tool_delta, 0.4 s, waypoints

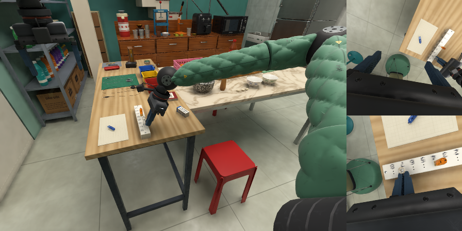R -106 415 544, -42 89 -14, -32 0 95, 3. L -356 161 486, 0 100 0, 87 0 49, 110. Camera 1259, 0 57 82, 100 0 0

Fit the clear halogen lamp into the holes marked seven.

R498500503501500500502 L500500500500500500500
